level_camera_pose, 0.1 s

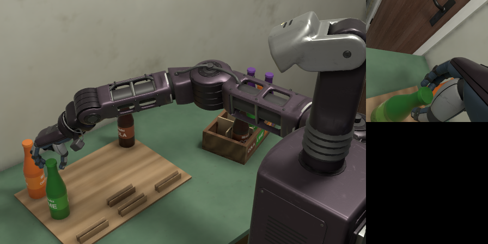R -298 742 877, -6 100 6, -99 -7 12, 34, tips 13 16 104, 20 63 105, 5 62 105, -8 34 55, -18 33 50. Base. Camera 915, 1 58 82, 100 -1 0
R426686469494600506401493512034t500500500i500500500m500500500r500500500l500500500 B500500500

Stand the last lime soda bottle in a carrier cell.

R425686469494600506401493512025t500504500i500496500m500495500
